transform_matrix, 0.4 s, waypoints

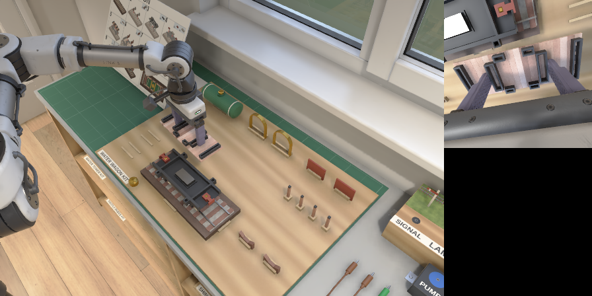R 685 37 125, 1 0 -100, 21 98 0, 90. Base. Camera 236 -476 817, 49 44 -75, 62 -78 -5
matrix: -0.978 0.210 0.007 0.685 0.210 0.978 0.003 0.037 -0.007 0.005 -1.000 0.125; gripper: 0.090
base: 0.000 0.000 0.000

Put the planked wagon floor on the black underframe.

matrix: -0.984 0.177 -0.001 0.607 0.176 0.984 0.007 -0.015 0.002 0.006 -1.000 0.132; gripper: 0.086
